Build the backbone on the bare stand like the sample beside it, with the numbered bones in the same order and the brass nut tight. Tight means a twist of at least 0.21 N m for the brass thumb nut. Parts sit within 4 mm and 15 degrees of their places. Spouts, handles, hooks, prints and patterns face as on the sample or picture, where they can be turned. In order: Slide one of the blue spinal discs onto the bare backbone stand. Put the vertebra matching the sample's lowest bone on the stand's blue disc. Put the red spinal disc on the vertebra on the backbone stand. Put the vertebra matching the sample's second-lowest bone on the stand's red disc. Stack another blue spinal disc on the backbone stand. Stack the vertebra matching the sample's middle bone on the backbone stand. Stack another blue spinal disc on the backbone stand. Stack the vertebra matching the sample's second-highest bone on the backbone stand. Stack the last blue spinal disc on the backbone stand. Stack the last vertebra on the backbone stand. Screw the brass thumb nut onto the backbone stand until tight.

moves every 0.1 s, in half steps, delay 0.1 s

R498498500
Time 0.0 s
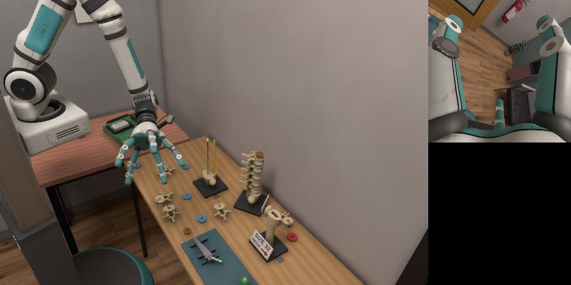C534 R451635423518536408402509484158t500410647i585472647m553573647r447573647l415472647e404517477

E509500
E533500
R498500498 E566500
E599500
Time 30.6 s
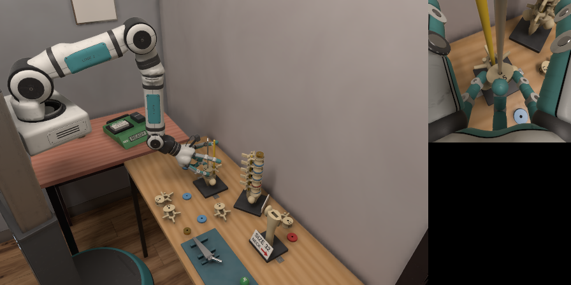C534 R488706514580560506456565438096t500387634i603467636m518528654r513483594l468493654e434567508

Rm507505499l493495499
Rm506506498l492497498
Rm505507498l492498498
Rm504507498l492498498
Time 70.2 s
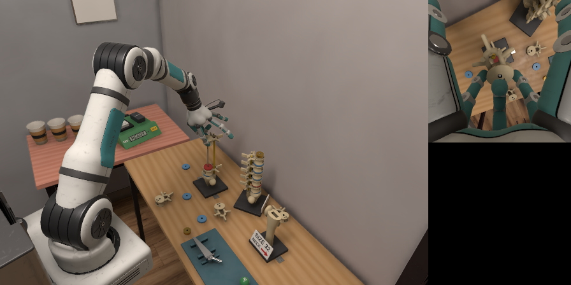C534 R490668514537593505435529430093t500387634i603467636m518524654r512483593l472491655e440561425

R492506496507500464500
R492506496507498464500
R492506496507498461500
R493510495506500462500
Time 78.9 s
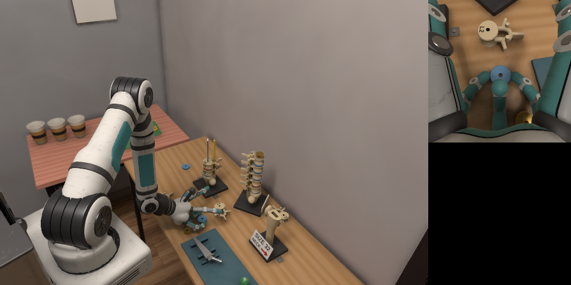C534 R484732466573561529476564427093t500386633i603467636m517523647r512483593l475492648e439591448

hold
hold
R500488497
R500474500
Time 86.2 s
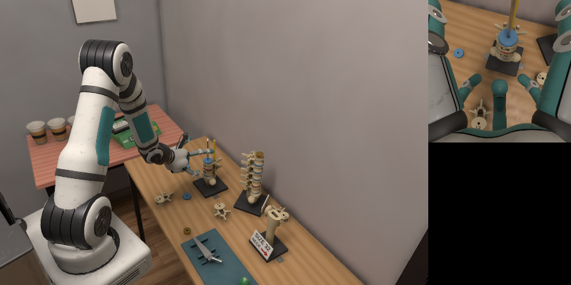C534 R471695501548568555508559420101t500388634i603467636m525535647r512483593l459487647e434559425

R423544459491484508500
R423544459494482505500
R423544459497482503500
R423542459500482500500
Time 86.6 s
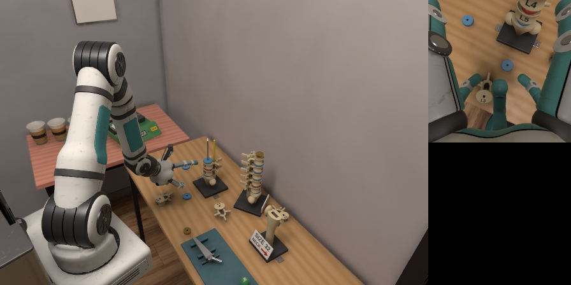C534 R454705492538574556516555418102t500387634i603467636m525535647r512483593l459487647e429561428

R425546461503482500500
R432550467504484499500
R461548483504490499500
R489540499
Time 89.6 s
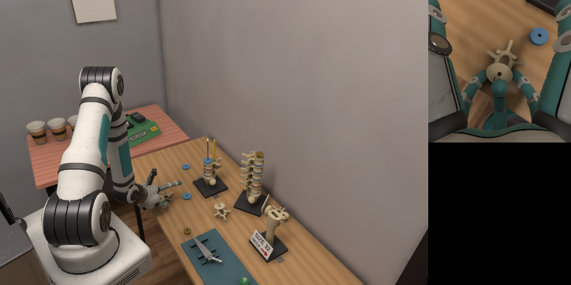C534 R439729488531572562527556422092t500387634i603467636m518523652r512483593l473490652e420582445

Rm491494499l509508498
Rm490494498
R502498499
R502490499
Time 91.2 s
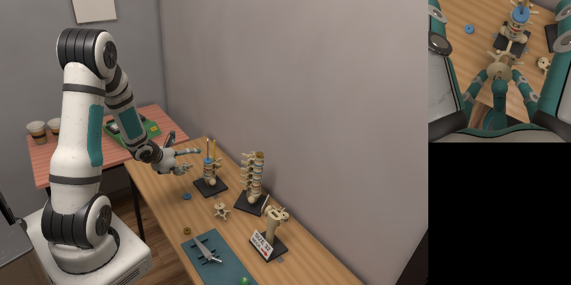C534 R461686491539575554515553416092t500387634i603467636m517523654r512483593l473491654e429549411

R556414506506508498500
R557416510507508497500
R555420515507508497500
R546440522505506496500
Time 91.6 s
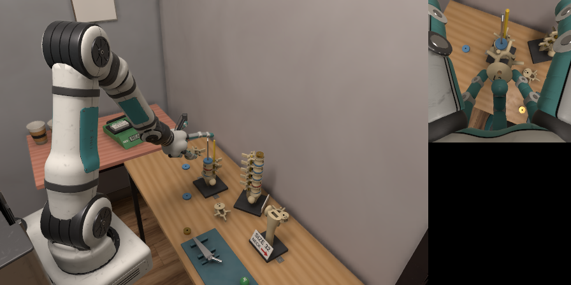C534 R473668494543572554511556418092t500387634i603467636m517523654r512483593l473491654e430543398

R534462526503502497500
R518482519
R507492505502500499500
hold
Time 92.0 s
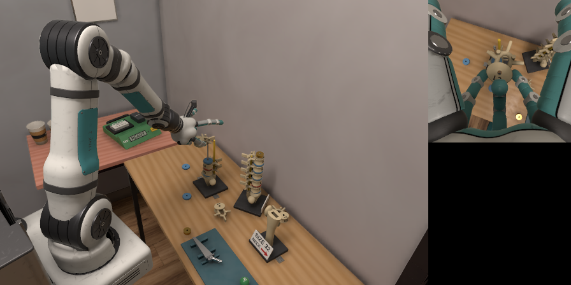C534 R481659499545570555509558419092t500387634i603467636m517523654r512483593l473491654e431543396

hold
hold
R507498512502502499500
R516498526
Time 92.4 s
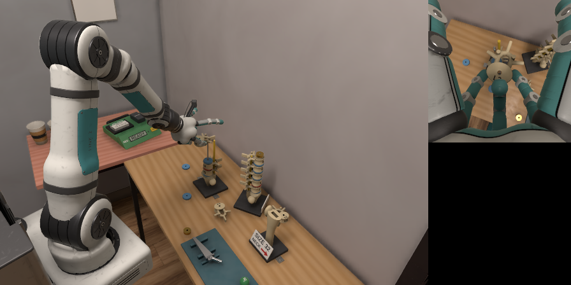C534 R481659499546570555510558419092t500387634i603467636m517523654r512483593l473491654e431543396

R522500536502500499500
R523498538503500497500
R523498535
R519498531
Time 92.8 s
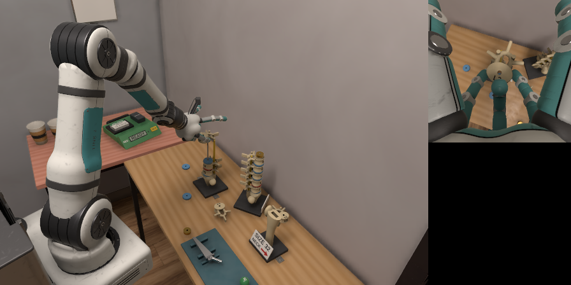C534 R485659506547568556510559420092t500387634i603467636m517523654r512483593l473491654e433545402

R514500524503500500500
R511502517
R505504506502498499500
R501508502
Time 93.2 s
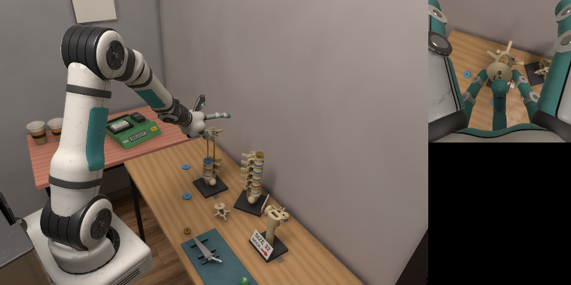C534 R489660512547568557510560420092t500387634i603467636m517523654r512483593l473491654e435547406

R500510497502500499500
R500512497
R499522496
R499532496
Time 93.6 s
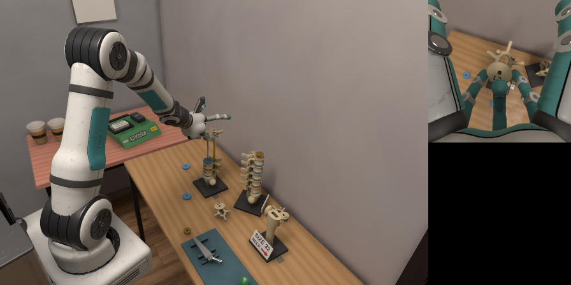C534 R489662513547567557510560421092t500387634i603467636m517523654r512483593l473491654e436548408

R500546497
R500558497
R500566497
R500566497
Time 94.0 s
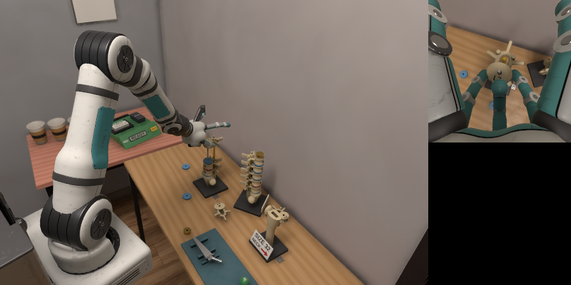C534 R489673513547567557510560421092t500387634i603467636m517523654r512483593l473491654e438552415

R500562497
R499556496
R499538496
R500520497
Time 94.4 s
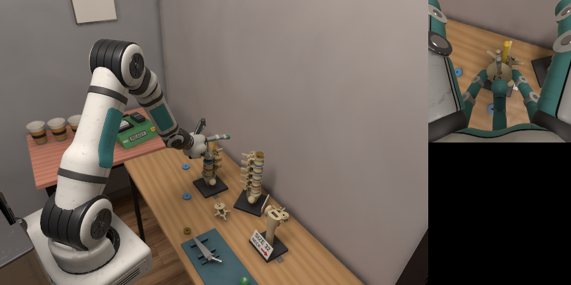C534 R489687513547567557510560421092t500387634i603467636m517523654r512483593l473491654e441559423

R500506497
hold
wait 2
Rm505507500l492497500
hold
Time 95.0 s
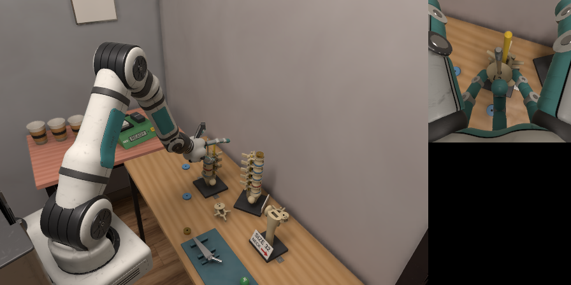C534 R489689513547567557510560421092t500387634i603467636m517523654r512483593l473491654e441561425

hold
Rm505507499l492498499
Rm505507499l492498499
Rm505507499l492498499
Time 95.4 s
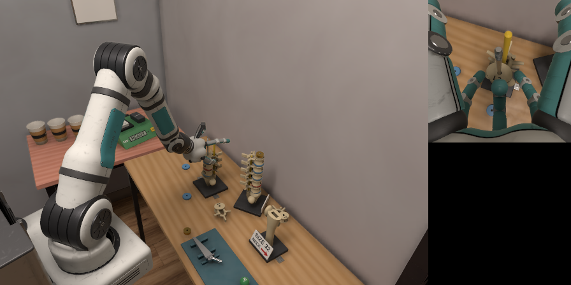C534 R489689513547567557510560421098t500387634i603467636m522530654r512483593l465488654e442561425

Rm505507498l492497498
Rm505507498l492497498
Rm504506498l493498498
Rm501502498l497499498
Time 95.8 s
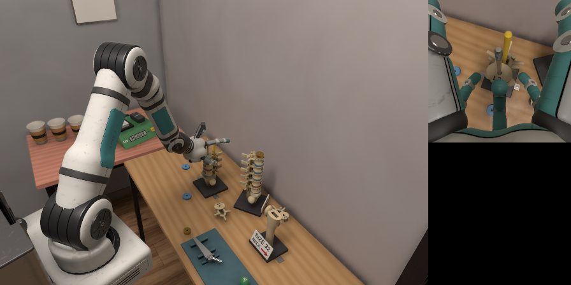C534 R489689513547567557510560421104t500387634i603467636m527538652r512483593l456486652e442561425

Rm499499498l501500498
Rm498498498l503501498
R498498494m498497498l504501498
R489494483m498497497l504501497
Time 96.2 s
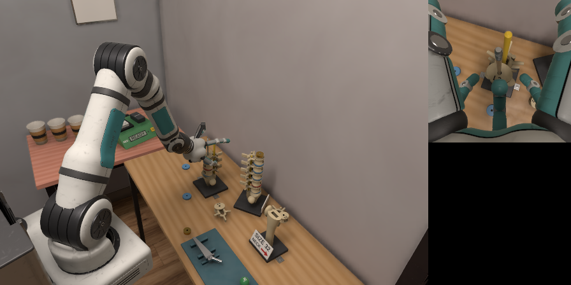C534 R489689513547567557510560421104t500387634i603467636m528538649r512483593l455485649e442561425

R476492470m498497498l503501498
R461490454497500503500m499498498l502501498
R448498445495502507500
R446532451493506508500
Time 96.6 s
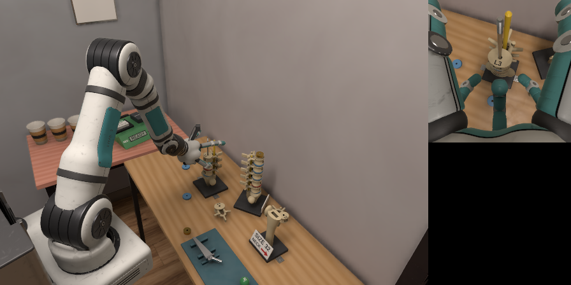C534 R482688506547568556510559420102t500387634i603467636m525535647r512483593l459487647e439558422

R448570465493510508500
R449592472497512503500
R449592472502514496500
R449590472508514488500
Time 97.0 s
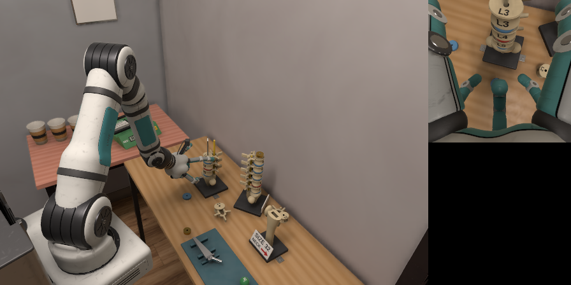C534 R471704498548571551502557418102t500387634i603467636m525535646r512483593l459487646e435562428

R457584475515512483500
R477570488513506484500
R497550500507502492500
R504526502
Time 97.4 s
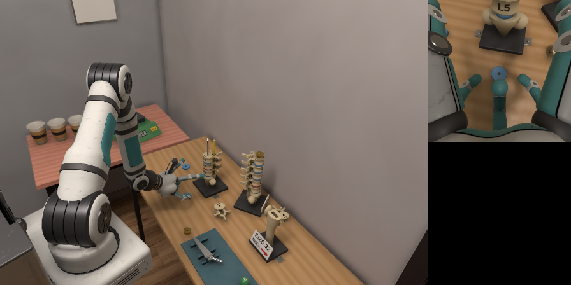C534 R464720495559562552502563423102t500387634i603467636m525535646r512483593l459487646e427579443

hold
hold
hold
hold
Rm494491501l510503501
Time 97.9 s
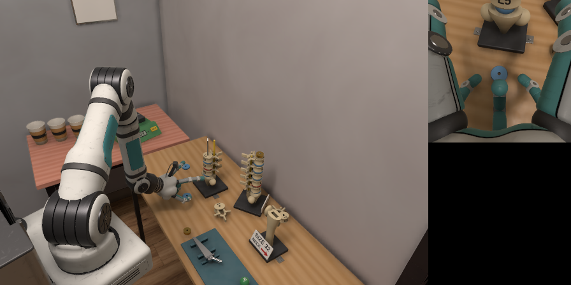C534 R465722495559562552502563423102t500387634i603467636m525535646r512483593l459487646e427583445

hold
Rm493491500l510503500
hold
hold
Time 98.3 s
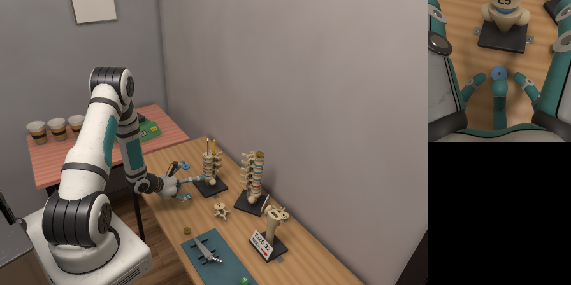C534 R465722495559562552502563423095t500387634i603467636m519526647r512483593l469490647e427583445

hold
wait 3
R504506502t500498498
R508516507502500499500
R509522505t500498498
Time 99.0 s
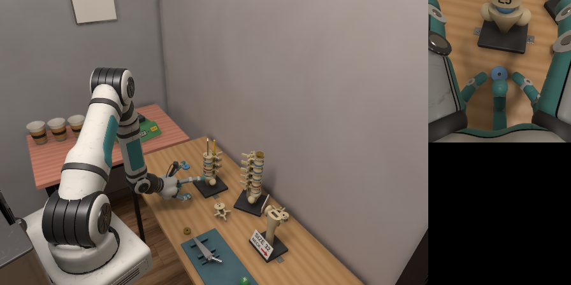C534 R466724496559561552502564423094t500386633i603467636m518525647r512483593l470490647e427585446

R508524504
R505522503
R504520502
R503516500
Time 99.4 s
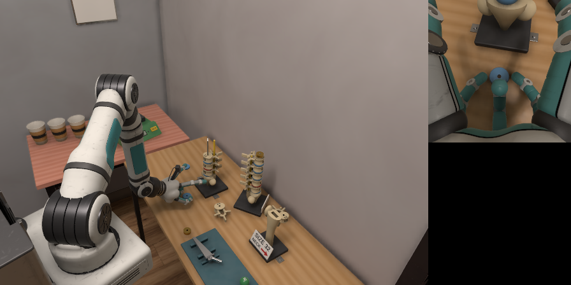C534 R467729497559561552502564423095t500385632i603467636m518525647r512483593l470490647e428589448

R502512499
hold
R500500497
hold
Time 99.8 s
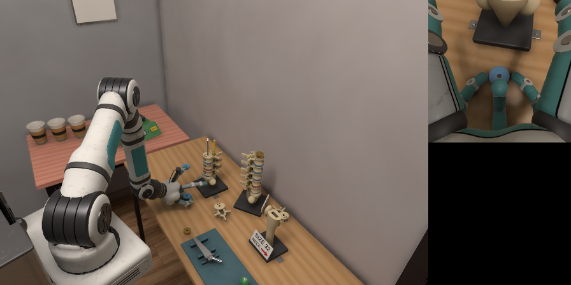C534 R467731498559561553502564423095t500385632i603467636m518525647r512483593l470490647e429592450

hold
hold
R499500498
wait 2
Rm499501500l500502500
hold
Rm497499500l502503500
Rm496499500
hold
Rm499501501l500501501
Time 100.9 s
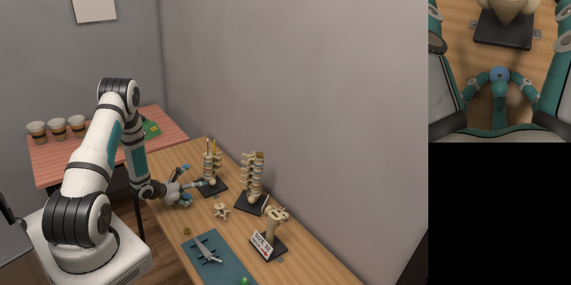C534 R467732498559561553502564423093t500385632i603467636m517523647r512483593l473491646e429592450

Rm500502501l498501501
Rm501503501l497500501
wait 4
Rm498497500l503501500
hold
hold
Rm498498500l503501500
Rm497498500l503502500
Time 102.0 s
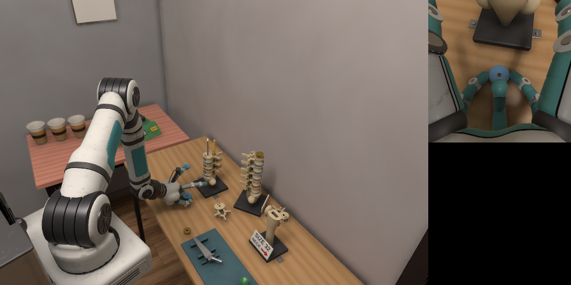C534 R467732498559561553502564423092t500385632i603467636m516521647r512483593l474491647e429592450

Rl502503500
hold
hold
hold
R500488497
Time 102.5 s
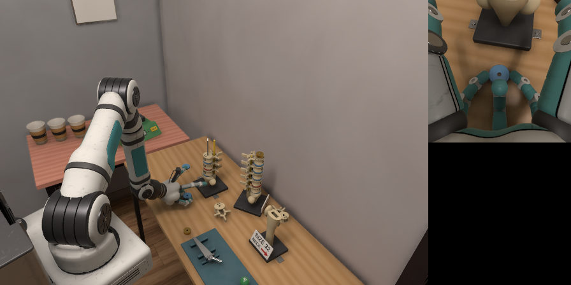C534 R467732498559561553502564423092t500385632i603467636m516521648r512483593l475491648e429592450

R502474499
R504444502498502504500
R507420502493504508500
R511402507490506510500
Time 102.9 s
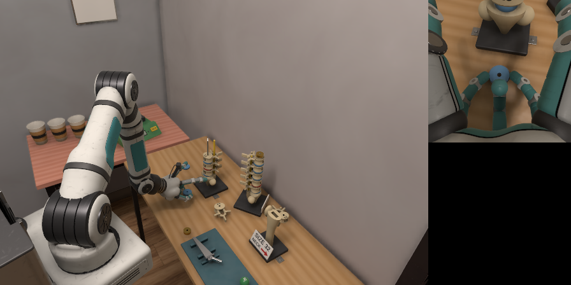C534 R467724498558563551500563422092t500385632i603467636m516521648r512483593l474492648e429587447

R515398509492508512500
R516396513493508511500
R518398513495508507500
R518398513498510504500
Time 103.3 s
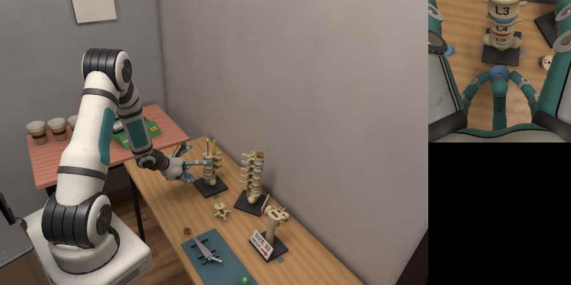C534 R470702500556570544492558419092t500385632i603467636m516521648r512483593l474492648e430567433

R518396513501510502500
R516396513505508496500
R516398513504508492500
R518400513506510488500
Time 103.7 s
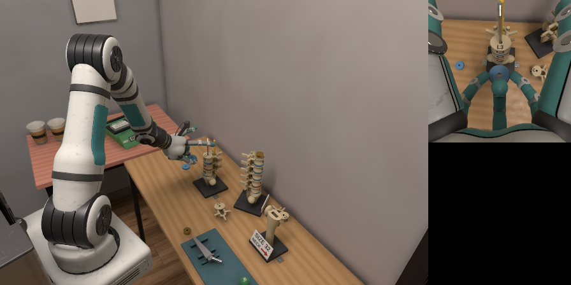C534 R474681504559569542487559421092t500385632i603467636m516521648r512483593l474492648e429555420

R521406517507510487500
R527428517506508488500
R529452517504504492500
R520478509502502496500
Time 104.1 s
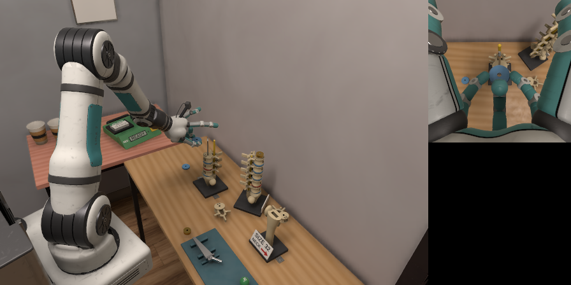C534 R479663508567563540487563424092t500385632i603467636m516521648r512483593l474492648e428550413

hold
R500498497
hold
hold
R514498504
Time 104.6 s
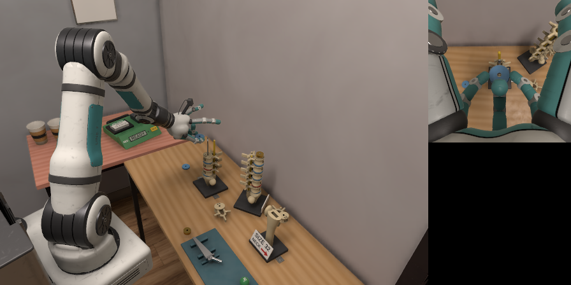C534 R481661509568562540487564424092t500385632i603467636m516521648r512483593l474492648e428550413

R527498511
R534500516
R531502516
R522504511
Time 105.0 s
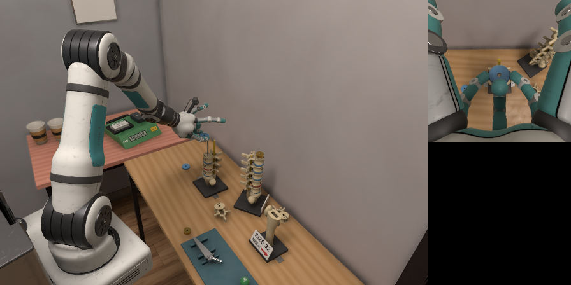C534 R487662512568562540487564424092t500385632i603467636m516521648r512483593l474492648e430551415

R513508503502500499500
R506508501
R502510499
R500512497
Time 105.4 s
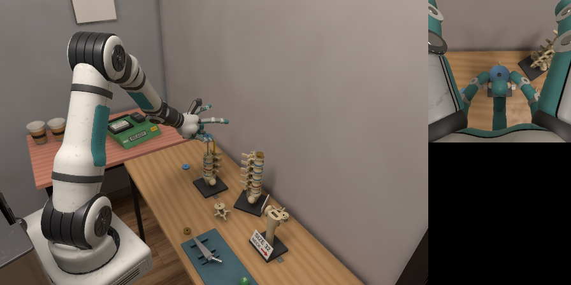C534 R489664513568561541487564424092t500385632i603467636m516521648r512483593l474492648e432553417

R499514496
R499524496
R500538497
R500552497
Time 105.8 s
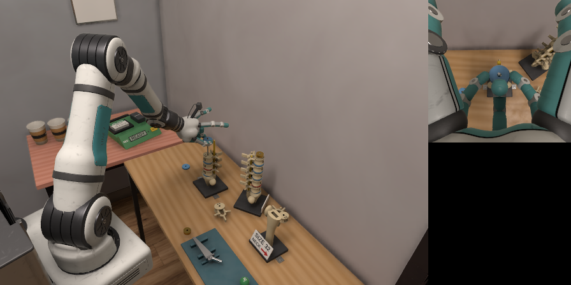C534 R489669513568561541487564424092t500385632i603467636m516521648r512483593l474492648e432555419

R500558497
R500560497
R500554497
R499536496
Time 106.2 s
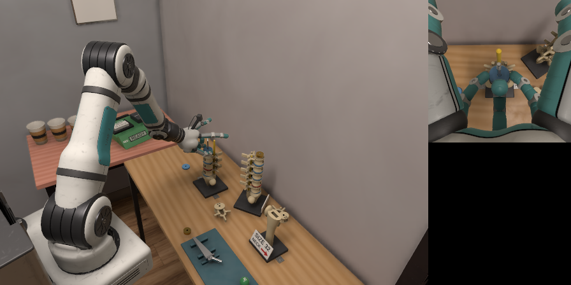C534 R489682513568561540487564424092t500385632i603467636m516521648r512483593l474492648e434561427

R499518496
R500506497
hold
hold
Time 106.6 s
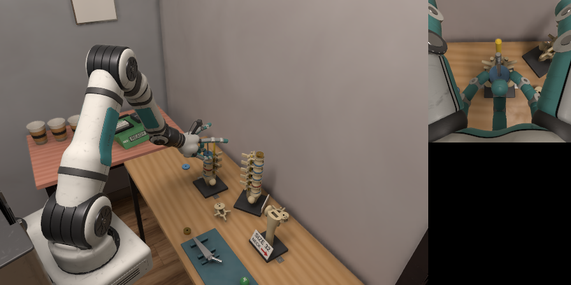C534 R489686513568561541487564424092t500385632i603467636m516521648r512483593l474492648e435564430

hold
Rm502503499l497499499
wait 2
Rm502503499l497499499
Rl497499499
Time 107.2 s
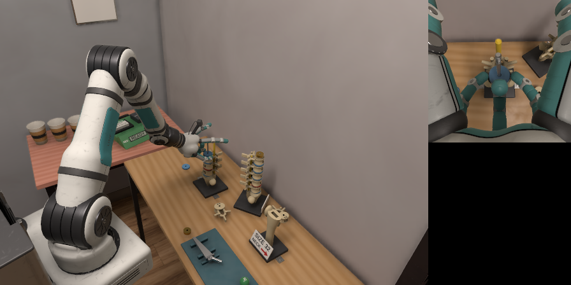C534 R489686513568561541487564424094t500385632i603467636m517524647r512483593l472491647e435564430

Rm502503499
Rl497499499
Rm502503500l496499500
Rm502503500l496499500
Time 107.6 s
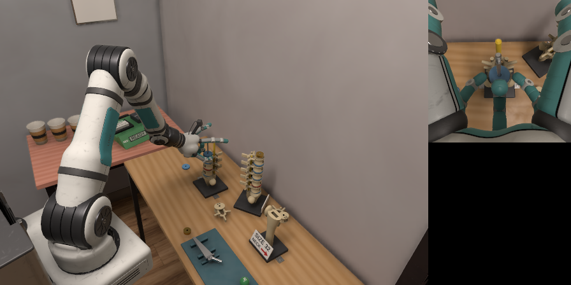C534 R489686513568561541487564424096t500385632i603467636m519526646r512483593l469490646e435564430

Rm502504500l495498500
Rm502504500l495498500
Rm503504500l495498500
R496498495t500502502m504505500l495498500
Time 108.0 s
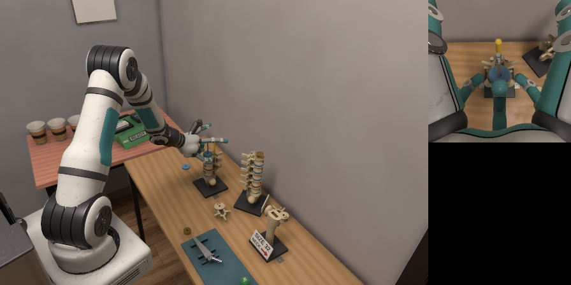C534 R489686513568561541487564424099t500385632i603467636m522531646r512483593l463488646e435564430

R486496488
R471490480
R458476467503506503500
R456466455505514506500
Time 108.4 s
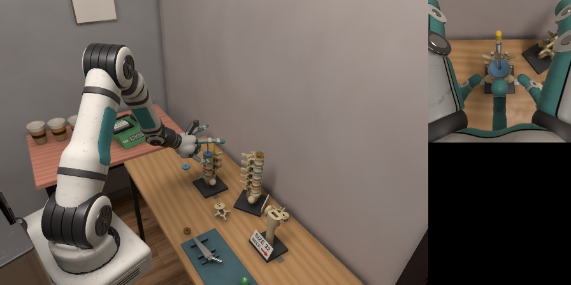C534 R485685511568561540487564425102t500387634i603467636m525535646r512483593l459486646e433563429

R477468446513530516500
R506476444519548523500
R523490446521558526500
R525504449522560524500
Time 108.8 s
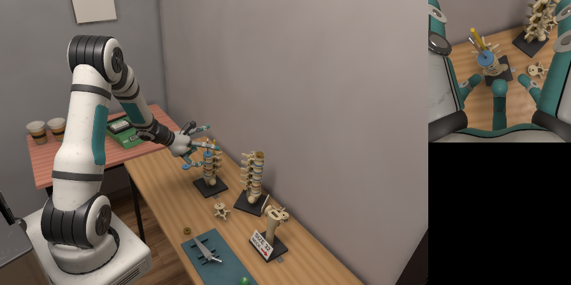C534 R482679500569566529460568439102t500387634i603467636m525535646r512483593l459486646e430556422

R528518452520562522500
R529530456519562523500
R531538462519560523500
R533542468518560522500
